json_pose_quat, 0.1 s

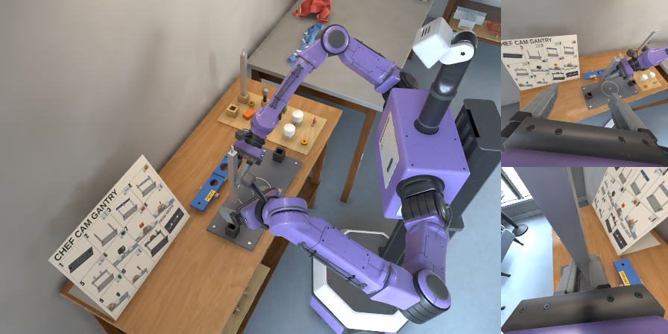R 598 69 175, 39 70 -59, 87 -49 0, 21. L 550 315 407, 51 -57 -64, -75 -67 0, 94. Camera 488 899 1269, 5 -63 -78, -100 -9 1
{"right": {"position": [0.598, 0.069, 0.175], "rotation": [0.229, -0.769, -0.452, -0.390], "gripper": 0.021}, "left": {"position": [0.550, 0.315, 0.407], "rotation": [0.172, 0.828, -0.370, 0.385], "gripper": 0.094}}

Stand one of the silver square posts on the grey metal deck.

{"right": {"position": [0.591, 0.119, 0.161], "rotation": [0.251, -0.743, -0.492, -0.377], "gripper": 0.012}, "left": {"rotation": [0.172, 0.828, -0.369, 0.385]}}
